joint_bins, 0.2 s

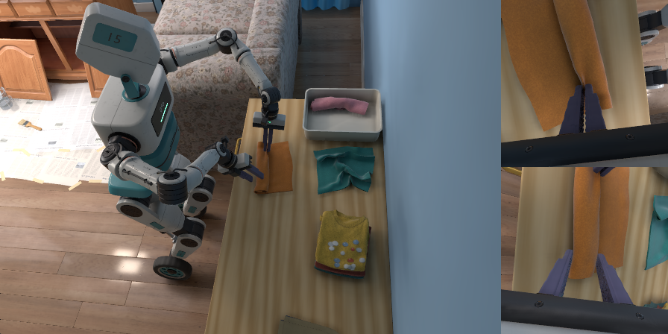R joints 109 33 -125 120 -121 49 8, 477 -80 56, 44 22 -87, 89 0 45, 42. L joints 98 26 -116 80 -63 64 -45, 501 93 29, -11 -23 -97, -99 0 12, 4. Torso joints 304. Base. Camera 769 -1081 1493, -18 58 -79, 98 14 -11

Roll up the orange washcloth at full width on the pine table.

118 128 126 133 101 133 145 84 128 128 128 128 128 128 128 10 128 128 128 128
